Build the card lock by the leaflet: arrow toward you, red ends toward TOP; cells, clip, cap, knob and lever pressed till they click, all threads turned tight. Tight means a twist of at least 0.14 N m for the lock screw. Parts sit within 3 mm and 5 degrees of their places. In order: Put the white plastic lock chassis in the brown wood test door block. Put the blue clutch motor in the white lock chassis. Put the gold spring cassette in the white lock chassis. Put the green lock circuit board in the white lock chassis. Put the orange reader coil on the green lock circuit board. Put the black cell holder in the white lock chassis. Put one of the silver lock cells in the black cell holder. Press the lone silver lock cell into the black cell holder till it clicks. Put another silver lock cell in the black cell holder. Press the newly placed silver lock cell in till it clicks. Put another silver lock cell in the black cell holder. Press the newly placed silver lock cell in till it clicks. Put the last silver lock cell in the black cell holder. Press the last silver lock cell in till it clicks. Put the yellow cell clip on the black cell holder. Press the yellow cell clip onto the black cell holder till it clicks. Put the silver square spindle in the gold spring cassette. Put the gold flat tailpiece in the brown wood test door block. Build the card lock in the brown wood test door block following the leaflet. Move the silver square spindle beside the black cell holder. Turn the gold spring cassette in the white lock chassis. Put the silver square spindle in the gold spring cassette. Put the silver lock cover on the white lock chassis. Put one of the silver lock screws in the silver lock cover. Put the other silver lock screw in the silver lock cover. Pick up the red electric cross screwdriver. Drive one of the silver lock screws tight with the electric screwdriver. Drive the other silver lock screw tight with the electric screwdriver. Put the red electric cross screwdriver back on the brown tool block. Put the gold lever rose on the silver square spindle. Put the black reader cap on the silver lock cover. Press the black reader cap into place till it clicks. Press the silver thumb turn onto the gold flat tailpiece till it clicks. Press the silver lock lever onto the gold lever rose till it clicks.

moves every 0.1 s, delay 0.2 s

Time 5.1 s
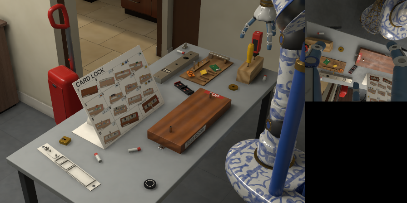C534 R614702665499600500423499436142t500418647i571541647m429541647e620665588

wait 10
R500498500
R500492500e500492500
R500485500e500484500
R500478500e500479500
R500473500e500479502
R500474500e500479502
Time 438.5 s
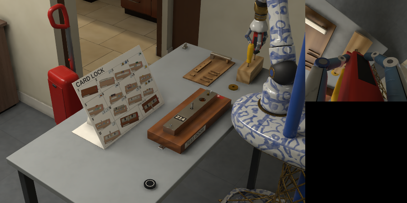C534 R632750747500600500585500447039t500477645i526514646m474514646e623650673

R500470500
R500482500
R500493500
hold
hold
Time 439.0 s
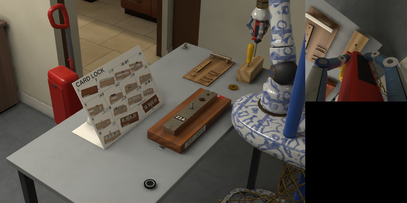C534 R632737747500600500585500447039t500477645i525514646m474514646e623647670

R500486500i463482476m538481474
R497473499
R485466493500498500500
R469468486500495500500
R456477481500492500500
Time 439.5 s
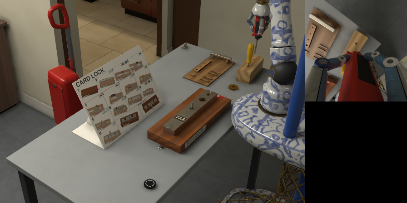C534 R628727745500600500586500448039t500477645i525514646m474514646e623645666

R450487479499490499500
R447495477499488500500
R446497477500487500500
R446498477500486500500
R445499477499485500500
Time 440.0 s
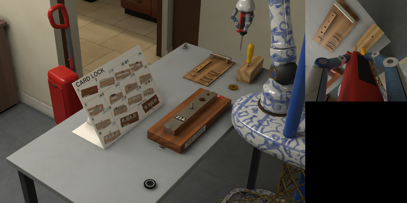C534 R604722735501600501593500464039t500477645i525514646m474514646e618641656

R447499477499484500500t500526486i462483476e493499494
R447499476500483501500
R447499474500482501500
R448499473500482500500
R450499470500482500500
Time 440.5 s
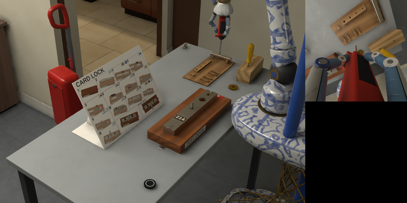C534 R576722723501600501600499493039t500477645i525515646m474514646e613641652

R452498467500481501500
R454498464499480501500
R457499462499480500500
R460500458500480500500
R463499455500481500500t500525487m539481474
